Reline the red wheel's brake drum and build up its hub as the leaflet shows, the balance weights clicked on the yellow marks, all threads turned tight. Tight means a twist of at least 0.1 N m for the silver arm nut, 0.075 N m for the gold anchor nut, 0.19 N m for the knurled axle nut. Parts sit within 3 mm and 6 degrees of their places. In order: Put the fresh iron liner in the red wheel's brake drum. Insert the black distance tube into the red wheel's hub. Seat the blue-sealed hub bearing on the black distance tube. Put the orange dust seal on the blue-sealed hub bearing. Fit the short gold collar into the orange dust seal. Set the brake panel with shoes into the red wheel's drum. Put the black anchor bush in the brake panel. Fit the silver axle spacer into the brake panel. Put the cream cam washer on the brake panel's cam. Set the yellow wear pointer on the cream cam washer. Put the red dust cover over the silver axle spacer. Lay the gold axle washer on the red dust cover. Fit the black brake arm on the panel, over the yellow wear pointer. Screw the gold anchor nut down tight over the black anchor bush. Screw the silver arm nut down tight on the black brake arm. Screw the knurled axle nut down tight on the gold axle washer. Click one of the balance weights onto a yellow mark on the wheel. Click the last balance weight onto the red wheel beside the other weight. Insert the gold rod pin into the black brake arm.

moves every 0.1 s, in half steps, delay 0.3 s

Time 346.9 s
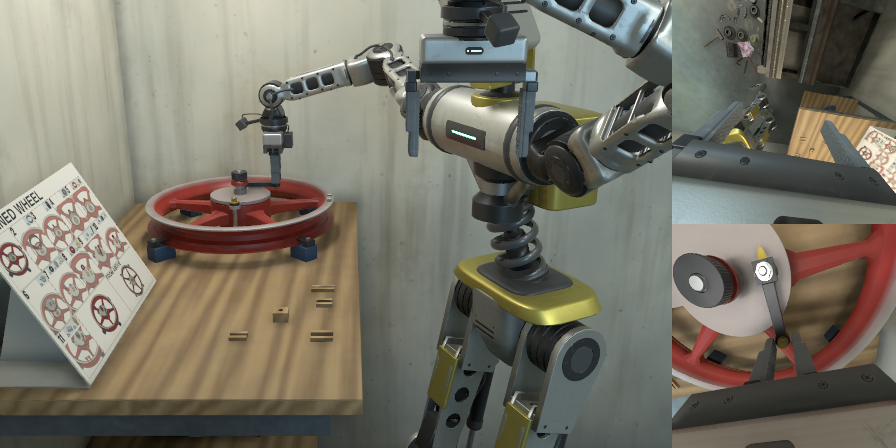C519 R461624696500600500501500600023e530551684 L538550452500600500400500506110e602529447

R533416489500500500514
R543426484
R536446486
R523468491
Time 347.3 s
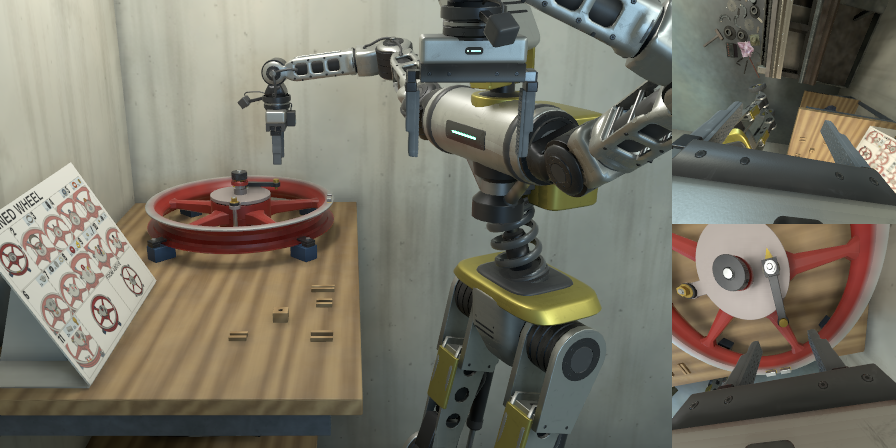C519 R464608695500600500501500600070e535548684 L538550452500600500400500506110e602529447

R511486496
hold
hold
hold
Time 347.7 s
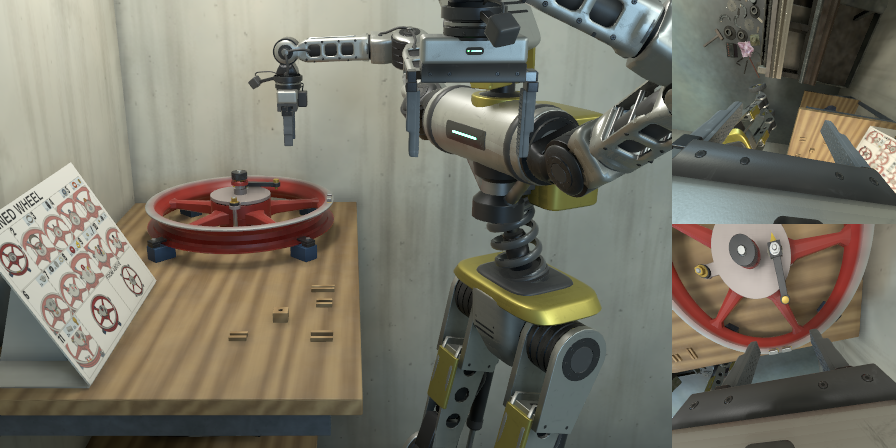C519 R471598692500600500501500600070e543542683 L538550452500600500400500506110e602529447

hold
hold
hold
hold
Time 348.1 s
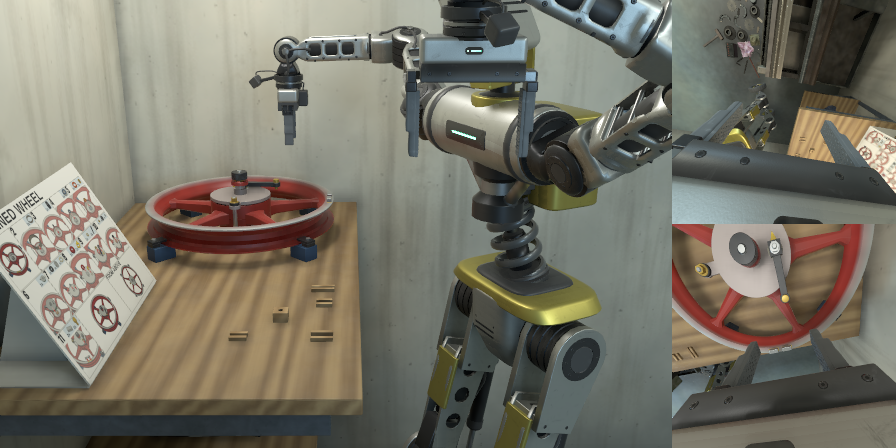C519 R472598692500600500501500600070e543542683 L538550452500600500400500506110e602529447

hold
hold
hold
hold
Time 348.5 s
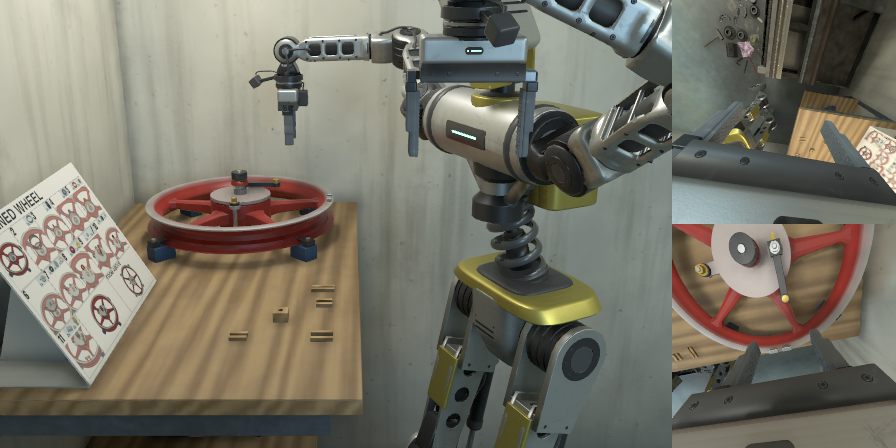C519 R472598692500600500501500600070e543542683 L538550452500600500400500506110e602529447

done
